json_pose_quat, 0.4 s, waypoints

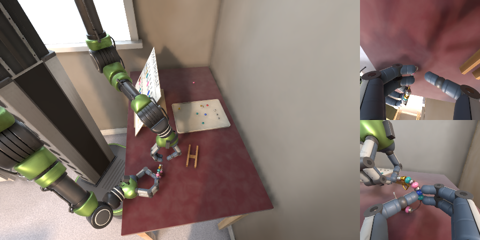R 472 -95 58, 80 60 1, 59 -79 16, 5, tips 0 -12 129, 12 11 130, -12 10 131. L 461 -7 54, 0 -34 -94, 90 40 -14, 16, tips 0 17 129, 12 -16 130, -12 -17 131. Base. Camera 625 -303 732, -20 61 -77, 94 35 2
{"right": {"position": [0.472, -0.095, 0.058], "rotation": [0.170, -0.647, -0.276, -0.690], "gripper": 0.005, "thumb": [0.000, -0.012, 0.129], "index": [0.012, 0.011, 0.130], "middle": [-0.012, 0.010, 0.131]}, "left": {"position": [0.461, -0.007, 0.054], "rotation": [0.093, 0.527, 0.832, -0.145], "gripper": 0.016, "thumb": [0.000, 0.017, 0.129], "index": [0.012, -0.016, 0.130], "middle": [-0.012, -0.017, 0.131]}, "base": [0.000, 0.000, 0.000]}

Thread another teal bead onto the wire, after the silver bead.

{"right": {"position": [0.472, -0.095, 0.057], "rotation": [0.168, -0.653, -0.277, -0.685], "gripper": 0.000, "thumb": [0.000, -0.008, 0.127], "index": [0.012, 0.005, 0.126], "middle": [-0.012, 0.007, 0.129]}, "left": {"position": [0.492, 0.054, 0.066], "rotation": [0.045, 0.281, 0.953, -0.099], "gripper": 0.017, "middle": [-0.012, -0.016, 0.131]}, "base": [0.000, 0.000, -0.001]}
